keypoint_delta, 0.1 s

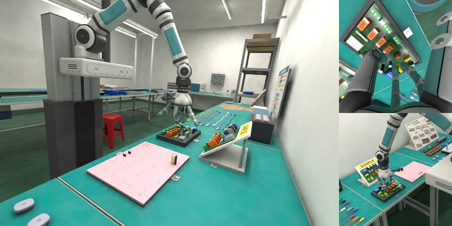R 72 210 778, 0 100 0, 54 0 84, 25, tips 0 -21 147, 113 -37 129, 12 16 146, -12 17 146, -111 -36 131. Base. Camera 275, 2 22 98, 100 -9 0

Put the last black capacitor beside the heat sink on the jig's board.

R497495468490500501508500498t500500500i499500501m500500500r500501500l497499497 B500500500
